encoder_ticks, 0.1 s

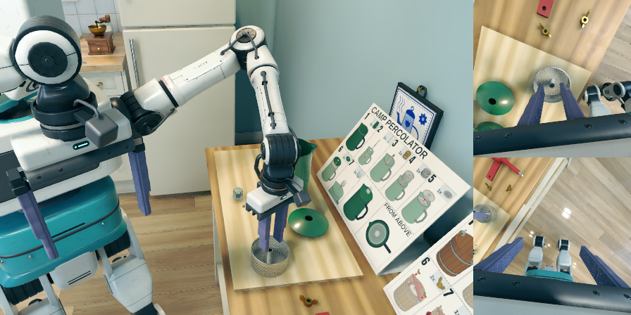R joints 134 5 -96 78 -46 97 -107, 371 29 352, 0 0 -100, 0 -100 0, 128. L joints -27 119 14 115 108 -65 31, 383 385 92, 0 0 -100, 0 -100 0, 35. Torso joints 298. Camera 784 -46 725, -65 52 -56, 62 78 1
3577,2110,954,2940,1521,3156,836,128,1737,3401,2202,3353,3276,1306,2402,35,298

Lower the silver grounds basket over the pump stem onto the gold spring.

3577,2109,954,2940,1521,3156,836,128,1706,3402,2202,3351,3260,1333,2408,35,298
